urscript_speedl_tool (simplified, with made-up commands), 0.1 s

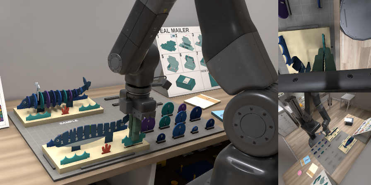R 24 431 812, 0 100 0, 57 0 -82, 2. Base. Camera 487, 3 35 94, 100 -9 0

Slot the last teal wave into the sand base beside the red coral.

speedl(in_tool([-0.004, 0.005, 0.029, 0.00, 0.00, 0.00]), a=5)
rq_move(255)
set_base([0.000, 0.000, 0.00])
